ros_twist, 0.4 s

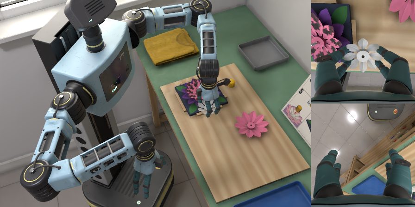R 382 -285 197, 0 0 -100, 0 100 0, 112, tips 19 -66 131, 19 66 131, -19 66 131, -19 -66 131. L 422 143 87, -1 1 -100, 71 -70 -2, 59, tips 19 37 131, 19 -38 131, -19 -37 131, -19 37 131. Base. Camera 756 -761 1250, -35 55 -76, 89 44 -10

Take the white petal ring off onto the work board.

right_twist: {linear: {x: 0.000, y: -0.001, z: 0.000}, angular: {x: 0.00, y: 0.00, z: 0.00}}
right_gripper: {position: 0.112}
right_thumb: {thumb_x: 0.000, thumb_y: 0.000, thumb_z: 0.000}
right_index: {index_x: 0.000, index_y: 0.000, index_z: 0.000}
right_middle: {middle_x: 0.000, middle_y: 0.000, middle_z: 0.000}
right_ring: {ring_x: 0.000, ring_y: 0.000, ring_z: 0.000}
left_twist: {linear: {x: 0.052, y: -0.074, z: -0.084}, angular: {x: 0.00, y: 0.00, z: 0.00}}
left_gripper: {position: 0.044}
left_thumb: {thumb_x: 0.000, thumb_y: 0.000, thumb_z: 0.000}
left_index: {index_x: 0.000, index_y: 0.000, index_z: 0.000}
left_middle: {middle_x: 0.000, middle_y: 0.000, middle_z: 0.000}
left_ring: {ring_x: 0.000, ring_y: 0.000, ring_z: 0.000}
cmd_vel: {linear: {x: 0.000, y: 0.000}, angular: {z: 0.000}}
